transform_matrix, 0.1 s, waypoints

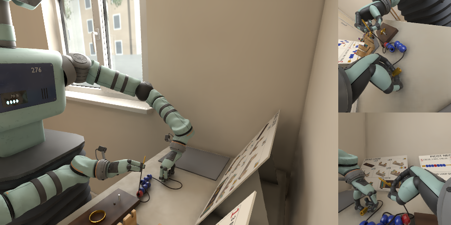R 417 107 892, 63 65 -41, 75 -39 54, 0, tips 14 32 91, 16 42 92, 6 38 53. L 467 200 798, 0 1 -100, 22 98 1, 7, tips 14 -26 89, 15 -53 90, 5 -36 61. Base. Camera 686 -384 1242, -33 91 -27, 94 34 0
right matrix: -0.191 0.749 0.634 0.417 0.650 -0.387 0.654 0.107 0.735 0.537 -0.413 0.892; gripper: 0.000; thumb: 0.014 0.032 0.091; index: 0.016 0.042 0.092; middle: 0.006 0.038 0.053
left matrix: -0.975 0.220 -0.002 0.467 0.220 0.975 0.006 0.200 0.004 0.005 -1.000 0.798; gripper: 0.007; thumb: 0.014 -0.026 0.089; index: 0.015 -0.053 0.090; middle: 0.005 -0.036 0.061
base: 0.000 0.000 0.000

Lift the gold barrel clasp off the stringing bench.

right matrix: -0.190 0.748 0.637 0.417 0.648 -0.392 0.653 0.107 0.737 0.537 -0.410 0.892; thumb: 0.016 0.041 0.085; index: 0.018 0.033 0.085; middle: 0.006 0.038 0.054
left matrix: -0.976 0.220 -0.002 0.467 0.220 0.975 0.006 0.200 0.004 0.006 -1.000 0.797; gripper: 0.009; thumb: 0.014 -0.024 0.090; index: 0.015 -0.056 0.091
